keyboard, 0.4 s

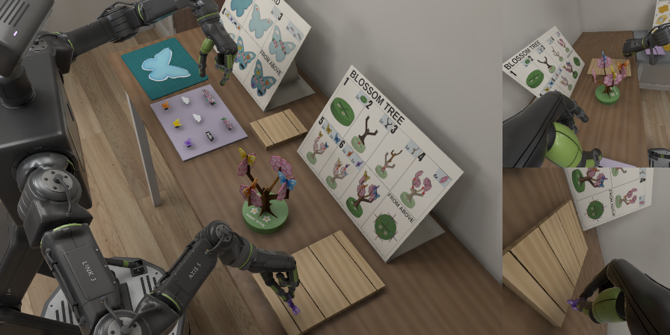R 76 1063 543, 34 78 -52, 88 -7 46, 0, tips 15 42 124, 16 55 125, 7 44 65, -10 41 58, -22 41 52. L -102 891 1076, -26 88 -39, -86 -3 50, 29, tips 15 -17 124, 15 -77 126, 6 -43 74, -10 -40 66, -21 -39 59. Base. Camera 1144, 0 76 65, 100 0 0

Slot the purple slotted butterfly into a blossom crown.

R> a1 r73 w19 k4 q14 j13
